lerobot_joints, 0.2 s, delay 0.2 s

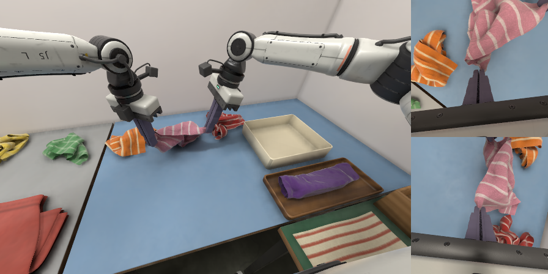R joints 107 37 -102 84 113 -75 -50, 541 -138 114, 7 30 -95, 99 6 9, 2. L joints 116 14 -117 77 -61 73 15, 533 56 105, 7 -7 -100, -62 -78 1, 2. Torso joints 222. Base. Head -15 42. Camera 151 -22 438, 72 -19 -67, -26 -97 0
{"right_j1.pos": 106.6, "right_j2.pos": 37.5, "right_j3.pos": -101.8, "right_j4.pos": 84.2, "right_j5.pos": 112.7, "right_j6.pos": -74.9, "right_j7.pos": -50.0, "right_grip.pos": 2, "left_j1.pos": 116.4, "left_j2.pos": 14.5, "left_j3.pos": -117.0, "left_j4.pos": 77.4, "left_j5.pos": -60.8, "left_j6.pos": 72.7, "left_j7.pos": 15.1, "left_grip.pos": 1, "t1.pos": 222.3, "forward.pos": 0.0, "left.pos": 0.0, "turn_left.pos": 0.0, "pan.pos": -15.1, "tilt.pos": 42.0}

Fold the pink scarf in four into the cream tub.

{"right_j1.pos": 110.5, "right_j2.pos": 37.9, "right_j3.pos": -101.6, "right_j4.pos": 88.6, "right_j5.pos": 111.5, "right_j6.pos": -76.3, "right_j7.pos": -44.3, "right_grip.pos": 0, "left_j1.pos": 119.5, "left_j2.pos": 19.4, "left_j3.pos": -114.8, "left_j4.pos": 83.6, "left_j5.pos": -62.8, "left_j6.pos": 73.2, "left_j7.pos": 5.7, "left_grip.pos": 0, "t1.pos": 222.3, "forward.pos": -0.1, "left.pos": -0.1, "turn_left.pos": 0.0, "pan.pos": -15.1, "tilt.pos": 42.0}
